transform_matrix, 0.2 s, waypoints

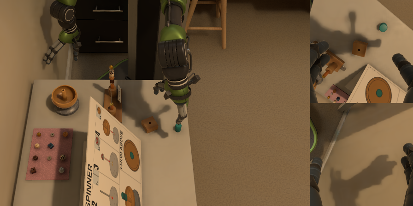R 288 -172 662, 49 0 -87, 86 -15 49, 126, tips 0 -75 146, 12 74 147, -12 74 147. L 298 415 922, -7 -22 -97, 26 94 -23, 103, tips 0 61 145, 12 -59 147, -12 -60 147. Base. Camera 900 814 1961, -46 -35 -82, -67 74 6
right matrix: 0.130 0.860 0.494 0.288 0.989 -0.148 -0.002 -0.172 0.071 0.489 -0.869 0.662; gripper: 0.126; thumb: 0.000 -0.075 0.146; index: 0.012 0.074 0.147; middle: -0.012 0.074 0.147
left matrix: -0.964 0.258 -0.072 0.298 0.267 0.937 -0.224 0.415 0.009 -0.235 -0.972 0.922; gripper: 0.103; thumb: 0.000 0.061 0.145; index: 0.012 -0.059 0.147; middle: -0.012 -0.060 0.147
base: 0.000 0.000 0.000

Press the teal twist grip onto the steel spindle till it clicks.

right matrix: 0.130 0.859 0.495 0.288 0.989 -0.148 -0.002 -0.172 0.071 0.490 -0.869 0.662
left matrix: -0.959 0.278 -0.060 0.276 0.284 0.934 -0.217 0.449 -0.004 -0.225 -0.974 0.903; gripper: 0.104; index: 0.012 -0.060 0.147
